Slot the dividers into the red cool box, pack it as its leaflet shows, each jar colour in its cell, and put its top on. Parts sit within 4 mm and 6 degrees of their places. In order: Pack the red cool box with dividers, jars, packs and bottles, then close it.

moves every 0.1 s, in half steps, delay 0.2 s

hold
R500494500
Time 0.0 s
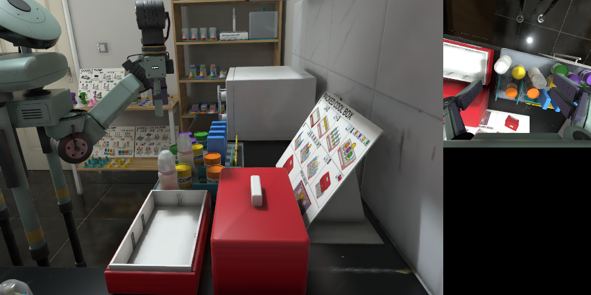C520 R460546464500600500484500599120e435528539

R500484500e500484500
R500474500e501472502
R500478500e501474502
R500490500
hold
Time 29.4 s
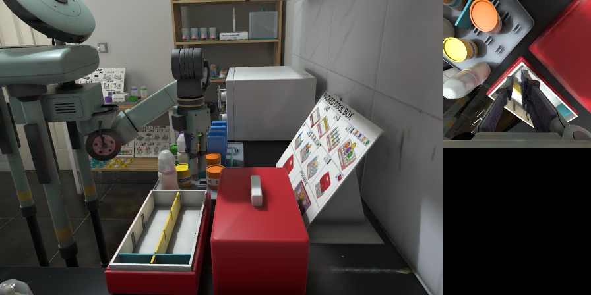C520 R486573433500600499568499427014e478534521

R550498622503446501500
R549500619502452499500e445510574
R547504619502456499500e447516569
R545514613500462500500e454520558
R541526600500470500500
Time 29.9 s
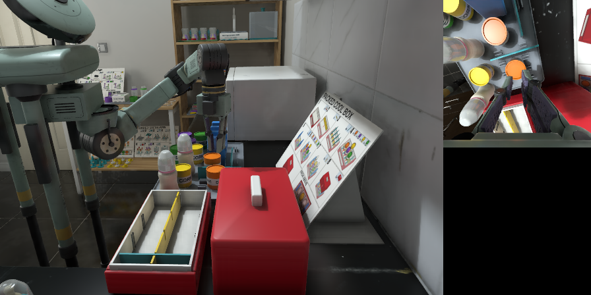C520 R499572466500600500595500469017e464536546

R534542579502482499500
R522548552502492499500
R511546526
R503534508
R500516500
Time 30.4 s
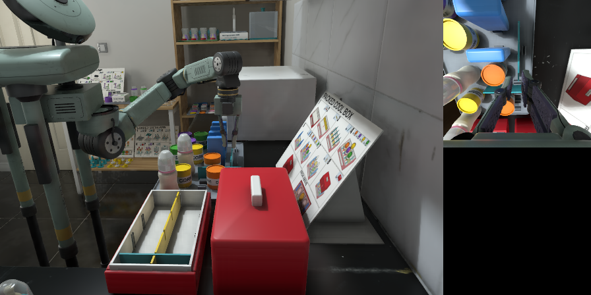C520 R509581490500600499600500492017e454543559

hold
hold
R503516501
R503534501
R503544501
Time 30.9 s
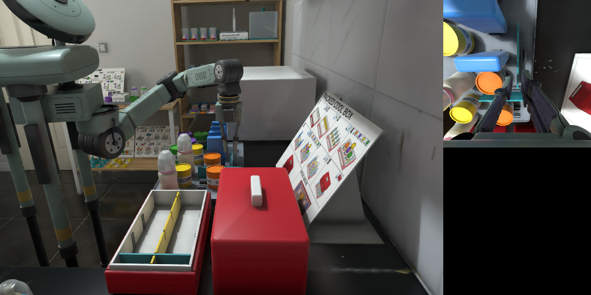C520 R509585491500600500600500492017e454544560

R501546502e504526507
R500538500
R500526500
R500512500
hold
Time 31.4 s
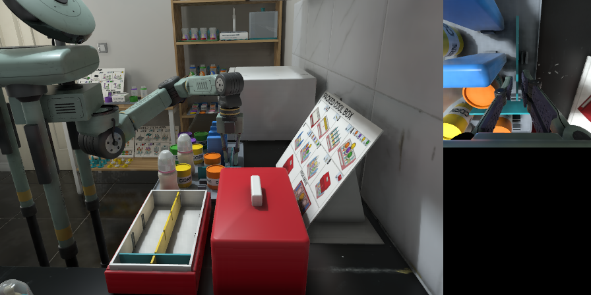C520 R509595491500600500600500492017e455550562

hold
R500500500500500500483
hold
hold
hold
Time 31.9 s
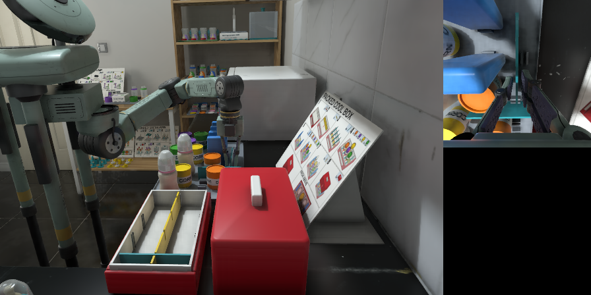C520 R509597491500600500600500492014e455550562

hold
hold
hold
hold
hold
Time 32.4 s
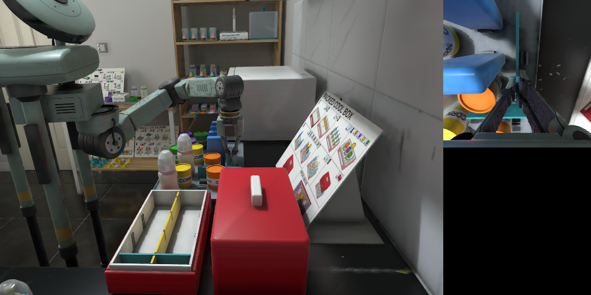C520 R509597491500600500600500492003e455550562

hold
R500480500
R500456500
R500428500
R499410498
R497404492e503458478
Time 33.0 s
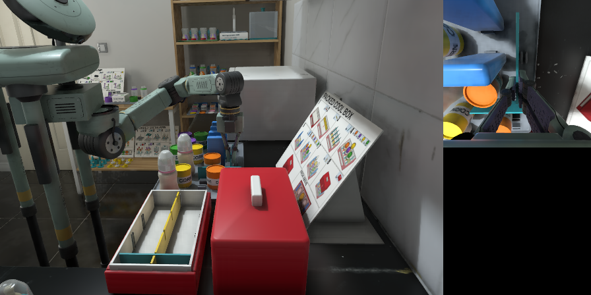C520 R509592491500600500600500492003e454548561

R493412486e506462475
R488426470501504502500
R479434452501512502500
R469450434500520500500
R461460416500528500500
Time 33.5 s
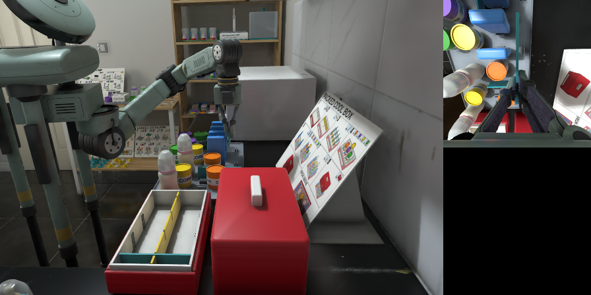C520 R508569488500600500600500491003e455537555

R454476402500540500500
R449488388500550500500e549490439
R448500385500556500500e555498433
R450506390498556501500e554500429
R450508392498558501500e550502424
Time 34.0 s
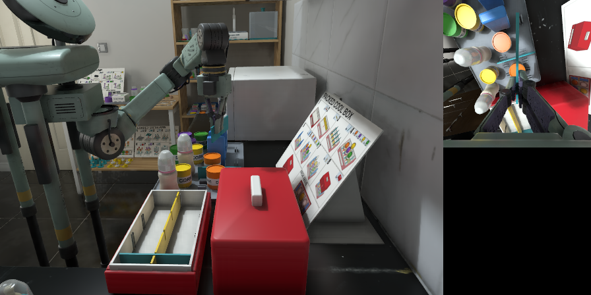C520 R497560464500600501592500460003e463530542

R452508396498558501500e546502419
R454508395498558501500e542502412
R453508393498558501500e537504405
R452508396500558500500e531504400
R450508392498558501500e525506394
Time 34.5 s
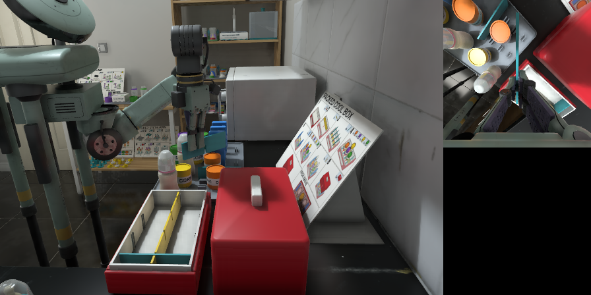C520 R483562435500600501557500418003e476530520

R448514385498554501500e520508385
R449522388498548501500
R452530398497540499500
R459540411497530499500
R470550432498518501500
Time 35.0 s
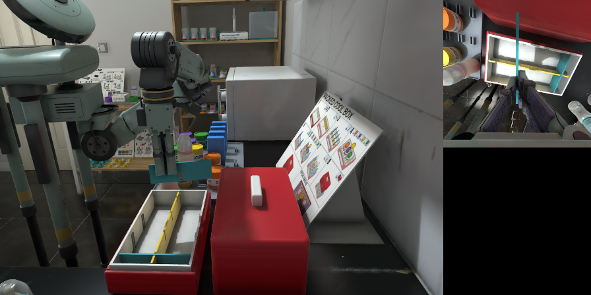C520 R470565405499600501509501400003e483531490

R484554459498506501500
R494550481
R498540494
R502522499500500500500
R503508501
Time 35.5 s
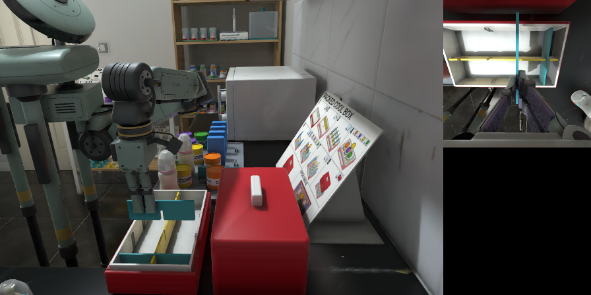C520 R462578389500600500494500400003e483536475

hold
hold
R500500500
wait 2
R500502500
R497504499
R497508499498500501500
R500510500
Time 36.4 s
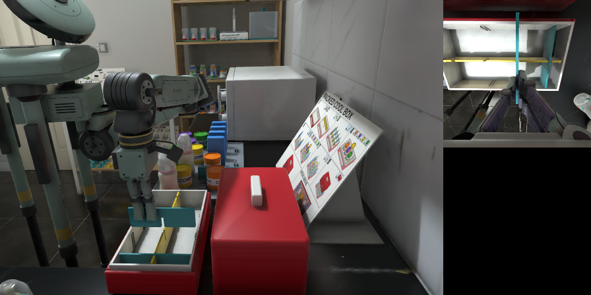C520 R462581389500600500494500400003e484537475

R500510500
R500510500
R500512500
R500512500
R500512500e504512494
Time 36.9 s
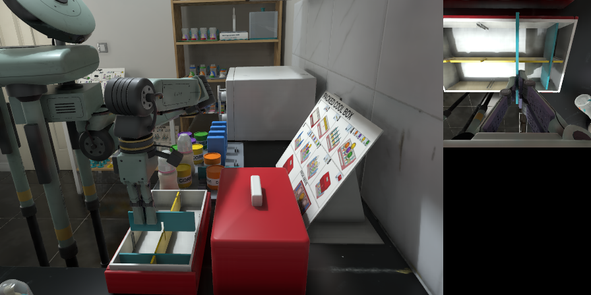C520 R462583389500600500494500400003e484538475

R500510500
R500506500
hold
hold
R500514500
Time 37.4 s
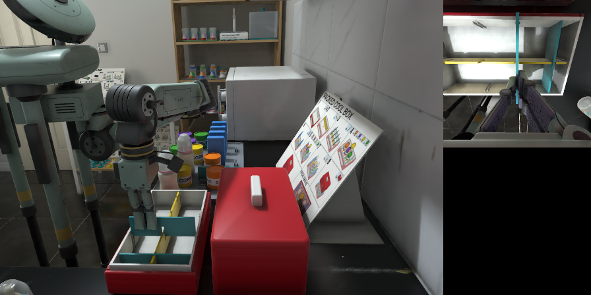C520 R462586389500600500494500400003e485540475

R500528500
R501532502
R501528502
R500522500
R500516500
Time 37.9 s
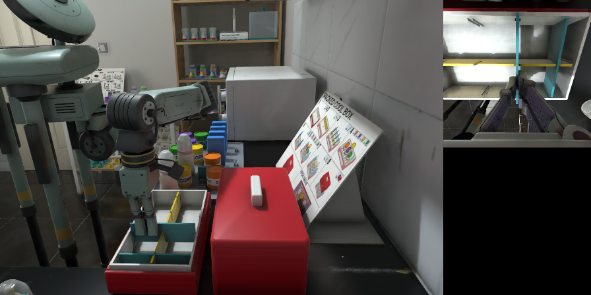C520 R462591389500600500494500400003e486542476

R500512500
R500508500
R500504500
hold
hold
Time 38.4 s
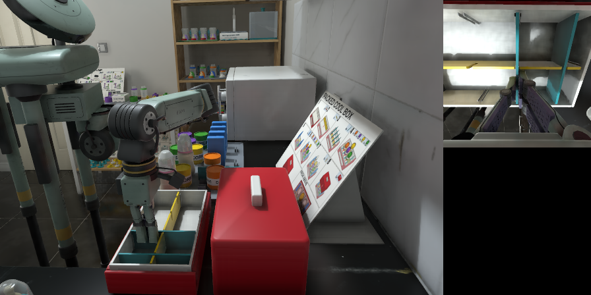C520 R462595389500600500494500400003e487544476

R500500500
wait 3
R500500500500500500510
R500500500500500500508
hold
hold
R500494500
R500478500
R501460504
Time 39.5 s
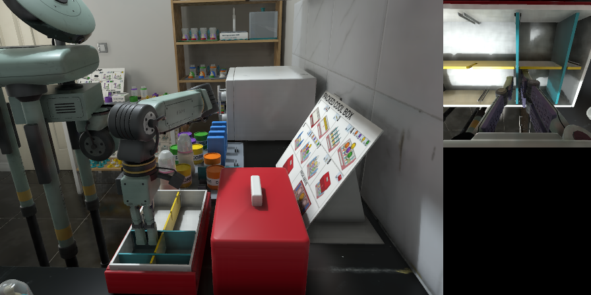C520 R462595389500600500494500400014e487544476

R505446509
R514440523
R526446544
R537456565
R544468580
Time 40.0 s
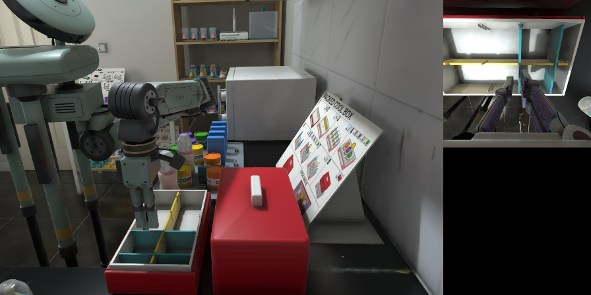C520 R464584392500600499494499400014e485539478

R549476587e505508583
R552484590e503516583
R552490590e499516583
R553492594e494516587
R553494594e490518582
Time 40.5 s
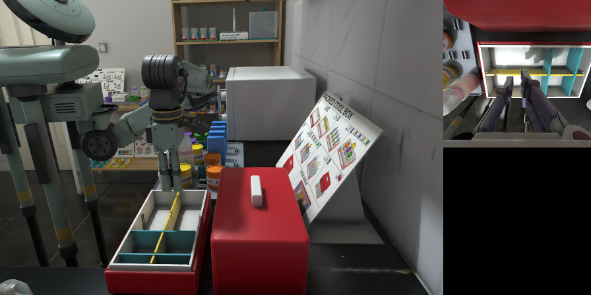C520 R475575413500600499494499400014e486539499

R553496594
R553494594e469498582
R552494590e463490578
R552496590e467502570
R553500594502500499500e460494569
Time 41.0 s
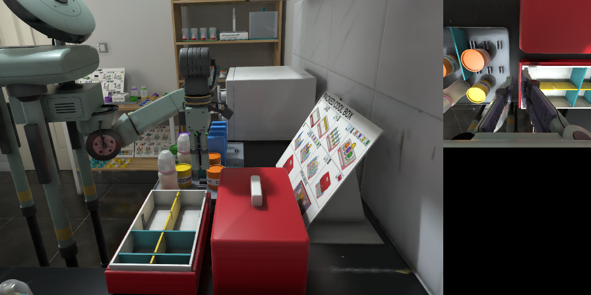C520 R490573438500600499494499400014e482543523

R553506594e457494565
R550514591e465508558
R546526579e464506550
R539540565e466502543
R524544545
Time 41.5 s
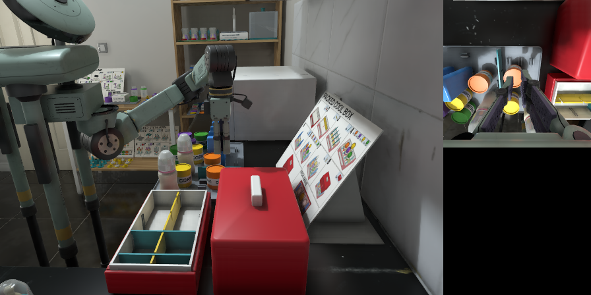C520 R504574463500600500494500400014e472543542

R512542521
R504534507
R500518500
hold
hold
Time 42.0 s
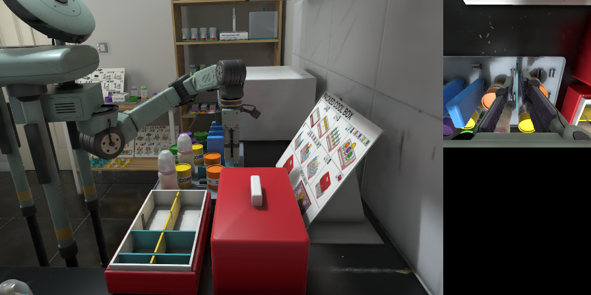C520 R510585473500600500494500400014e467547549

hold
R500516500
R500534500
R502546499
R502546499
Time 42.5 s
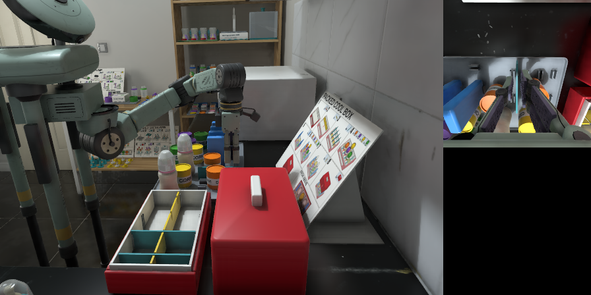C520 R510587473500600500494500400014e467547550

R500536500
R498524501
R500512500
hold
hold
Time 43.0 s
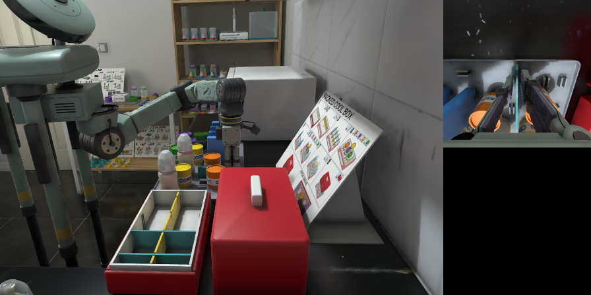C520 R510597473500600500494500400014e467552551

R500500500500500500486
hold
hold
hold
hold
hold
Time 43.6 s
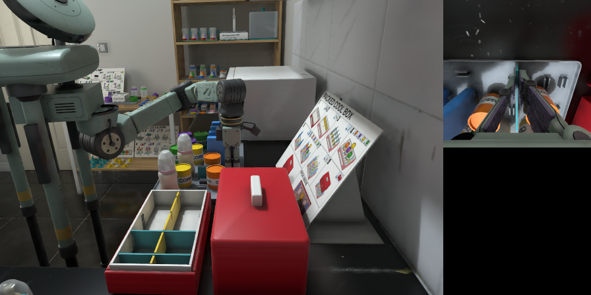C520 R510597473500600500494500400004e468552551

hold
hold
hold
hold
R500480500
R500458500
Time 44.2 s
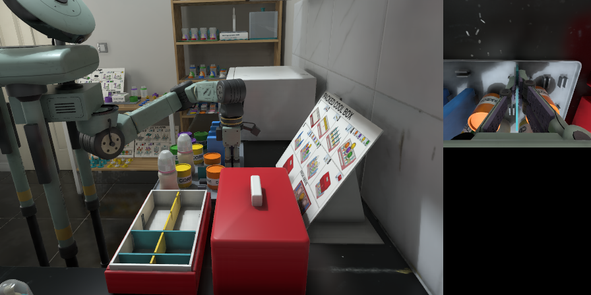C520 R510597473500600500494500400003e468552551

R500432500
R499416498
R496410493
R493416486
R488428472
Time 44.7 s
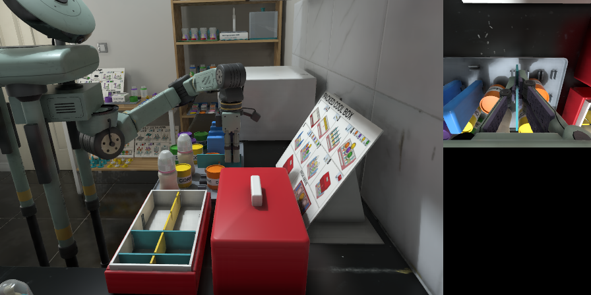C520 R510584473500600500494500400003e467546549

R483438457e512466460
R476448441e517468452
R470458426
R465470415
R461480410
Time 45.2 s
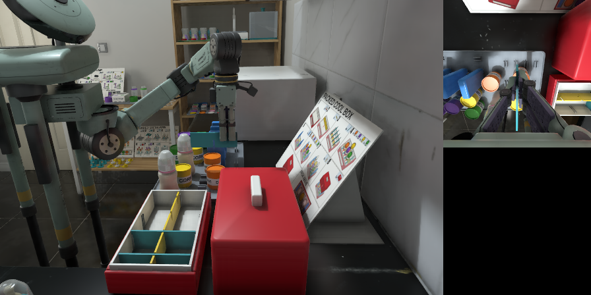C520 R506565464500600500494500400003e468535540

R461490404e524478433
R460496402e537502424
R460502402e537506422
R461506404e526500421
R458514402e530514416
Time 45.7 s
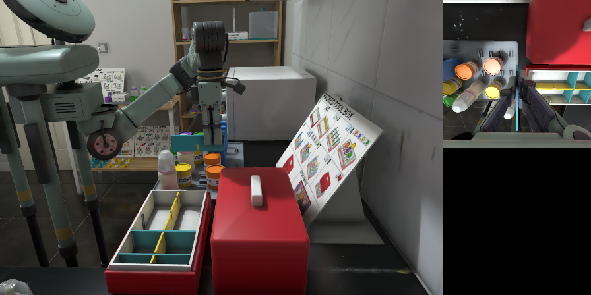C520 R495560439500600501494501400003e475529521

R459524404e528520416
R465538417e519514432
R470548432e513512447
R479560452
R490568470
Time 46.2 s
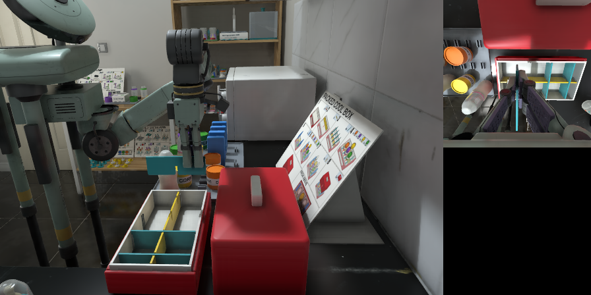C520 R485565413500600501494501400003e482531499

R495558487
R499540498
R501520502
hold
R500500500
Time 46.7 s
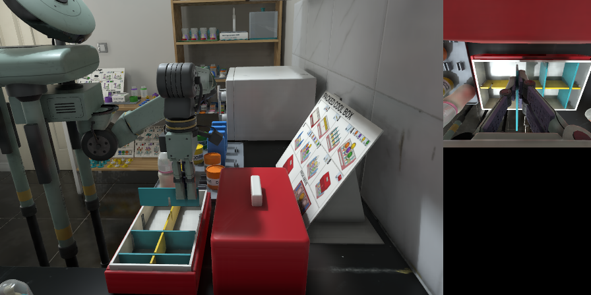C520 R482580406500600500494500400003e485536494

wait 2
R498502501
R496504501
R498506501498500501500
R500510500
R500512500
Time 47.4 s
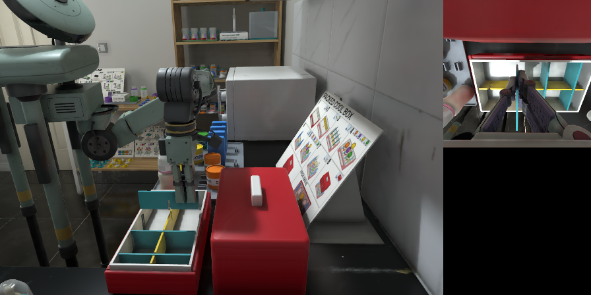C520 R481581406500600500494500400003e485537495

R500512500
R500510500
R500500500
hold
hold
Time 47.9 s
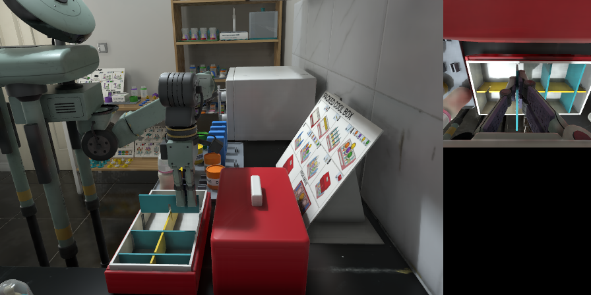C520 R482584406499600499494499400003e486538496

hold
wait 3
R498502501
R500508500
R500512500
R498498501
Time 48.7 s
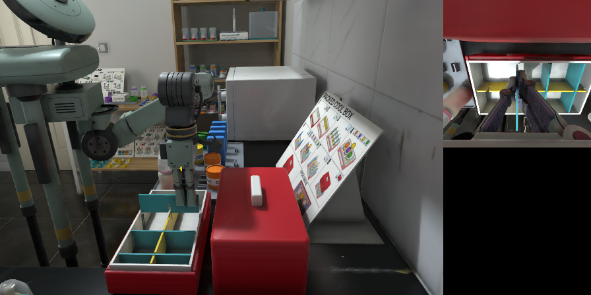C520 R481583406499600499494499400003e486538496

R498490501
hold
hold
hold
hold
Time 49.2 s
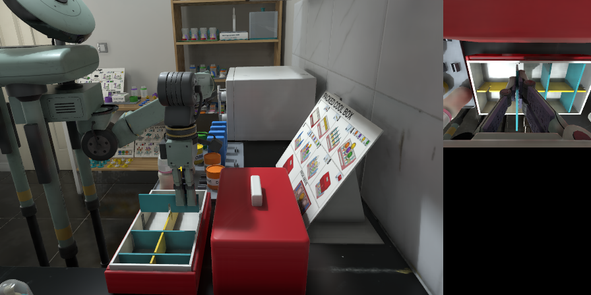C520 R481583406500600499494499400003e486538496

R504500499
R506502498
R504506499
R500510500
R500510500
R500510500
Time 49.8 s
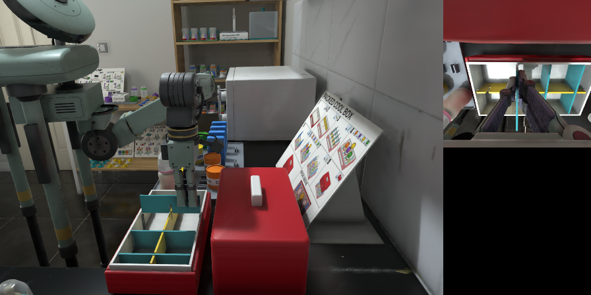C520 R482584406500600499494499400003e486538495

R500508500
hold
hold
R500512500
R500526500
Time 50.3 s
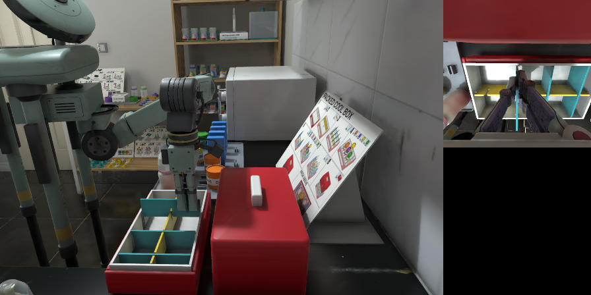C520 R482586406500600499494499400003e486539496

R500532500
R501528502
R500522500
R500516500
R500512500
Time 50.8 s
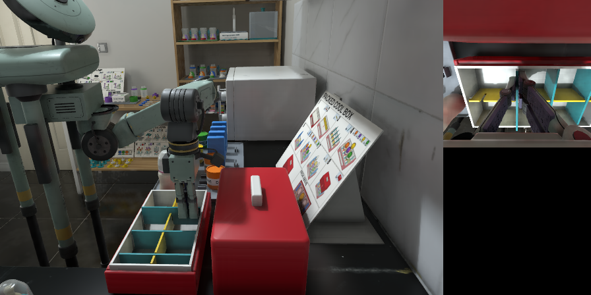C520 R482592406500600499494499400003e487541496

R500510500
hold
hold
R500500500
hold
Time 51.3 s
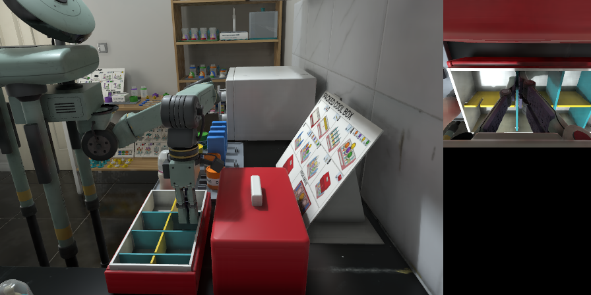C520 R482595406500600499494499400003e488542496

hold
hold
R500500500500500500510
R500500500500500500508
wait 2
R500494500
R500476500
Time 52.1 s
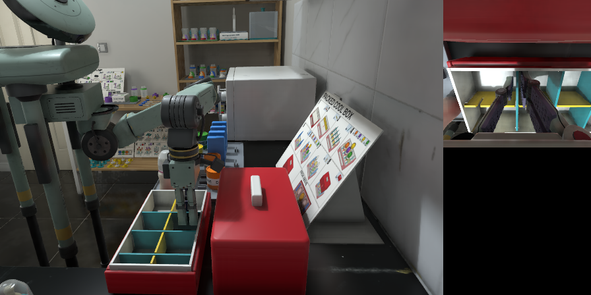C520 R482595406500600499494499400014e488542496

R502456506
R503440516
R505434534
R509436564
R511448587501500502503
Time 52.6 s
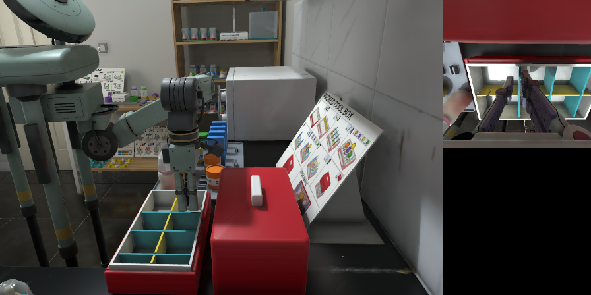C520 R483584408500600499494499400014e486539497

R513458599e481500587
R515468605503500501504e480508589
R516476609e474512591
R515480611502500499503e468514591
R513482612e465520588
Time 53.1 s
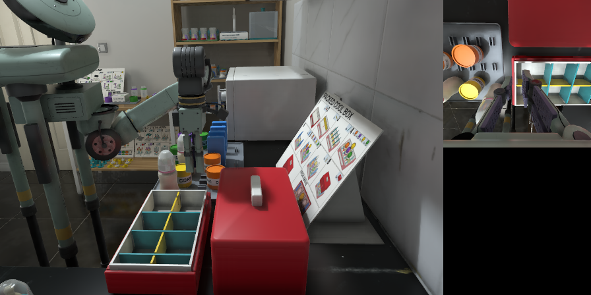C520 R486572433500600499494499400018e481536518

R515482611e461522585
R516482609e442500583
R515482611503500501505e434494580
R512482610e434498571
R515482611501500502504e426494568
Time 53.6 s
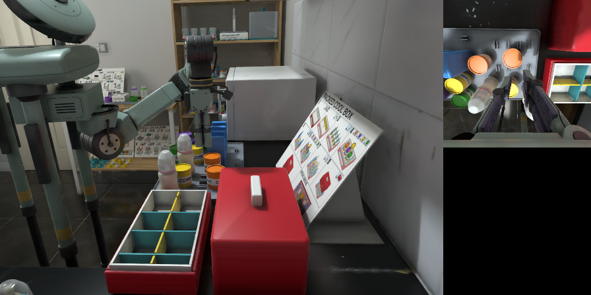C520 R490567463500600499494499400023e469540543

R517482611e423492560
R515482611502500499500e423490552
R515482611502500499503e424490545
R515484613502500499505e424488537
R515486613e428490531
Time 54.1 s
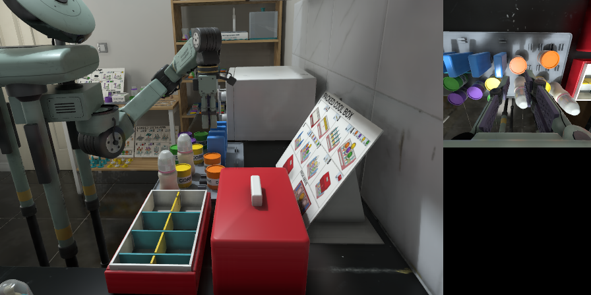C520 R494562493500600499494499400030e449539560

R515492611e434488523
R514500609e446502523
R513514599e451500517
R512530578e458502514
R507540552e473512513
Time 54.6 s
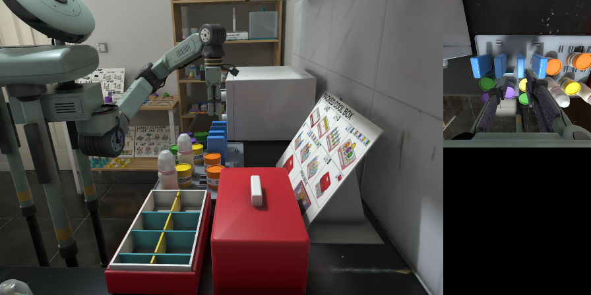C520 R497560523500600499494499400034e431537569

R505542526
R503534509
R501518502
hold
R499500498
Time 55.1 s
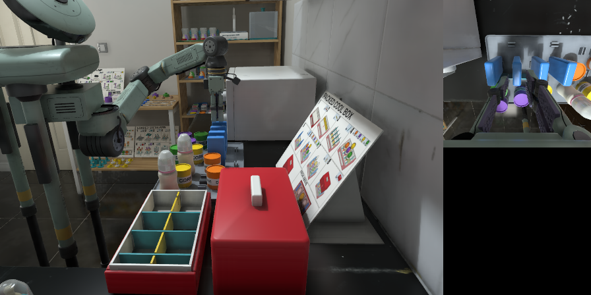C520 R499569533500600499494499400034e424541572

hold
R500506500
R500518500
R500534500
R500546500
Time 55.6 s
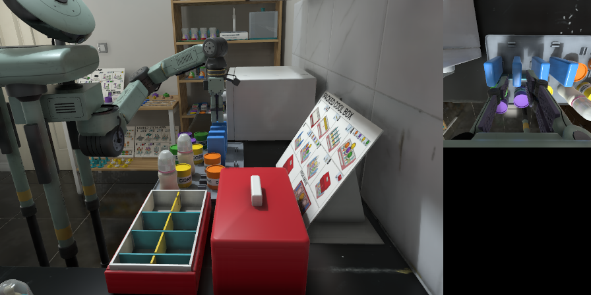C520 R499570533500600500494500400034e424541572

R500550500
R500546500
R500538500
R500528500
R499520498
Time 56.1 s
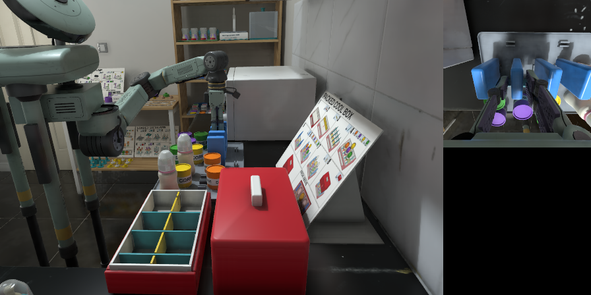C520 R499582533500600500494500400034e423547575

hold
hold
R500498500500500500477
hold
hold
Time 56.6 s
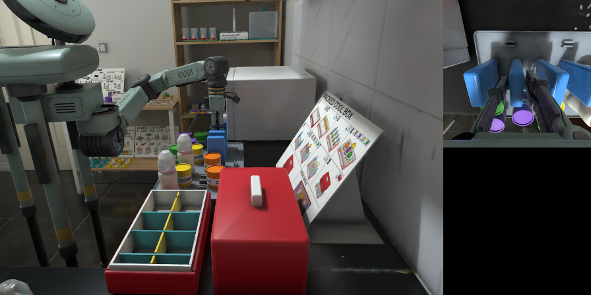C520 R499585533500600500494500400034e423549576

hold
hold
hold
hold
hold
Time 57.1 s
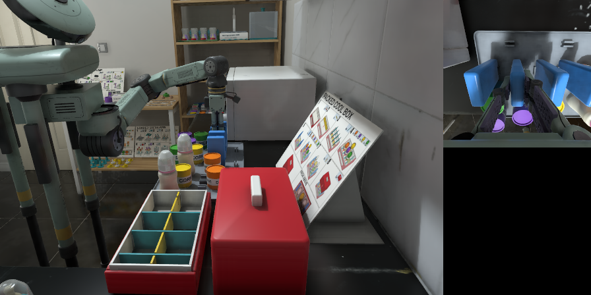C520 R499585533500600500494500400021e423549576

hold
hold
R500482500
R503462501
R515448499
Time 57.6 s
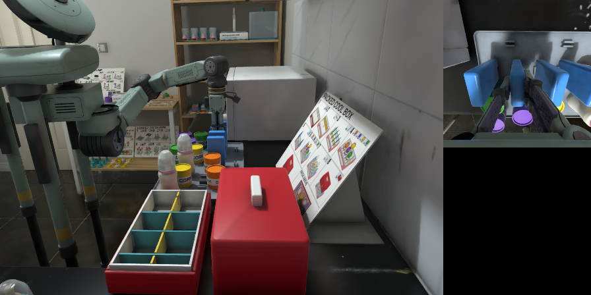C520 R499585533500600499494499400020e423549576

R528444497
R555452494
R579466490
R594486489
R600498489
